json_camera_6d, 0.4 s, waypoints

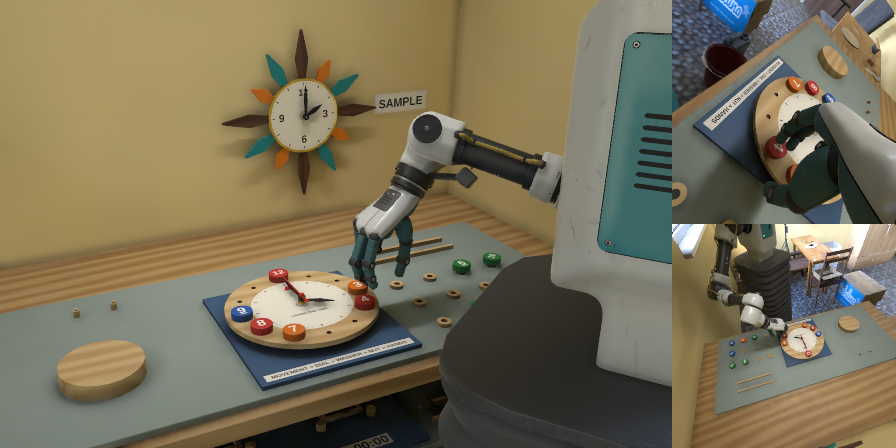R 79 81 1154, 1 93 37, -82 22 -53, 45, tips 15 17 124, 24 77 125, 6 77 125, -10 40 66, -22 39 59. Base. Camera 590, 0 -93 -37
{"arm": {"position": [0.079, 0.081, 1.154], "rotation": [0.577, 0.294, -0.762, -0.817, 0.220, -0.534], "gripper": 0.045, "thumb": [0.015, 0.017, 0.124], "index": [0.024, 0.077, 0.125], "middle": [0.006, 0.077, 0.125], "ring": [-0.010, 0.040, 0.066], "little": [-0.022, 0.039, 0.059]}, "base": [0.000, 0.000, 0.000]}

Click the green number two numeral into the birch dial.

{"arm": {"position": [0.087, 0.079, 1.143], "rotation": [0.578, 0.297, -0.760, -0.816, 0.215, -0.536], "gripper": 0.045, "thumb": [0.015, 0.016, 0.124], "index": [0.024, 0.076, 0.125], "middle": [0.006, 0.077, 0.125], "ring": [-0.010, 0.040, 0.066], "little": [-0.021, 0.039, 0.059]}, "base": [-0.030, 0.019, -0.074]}
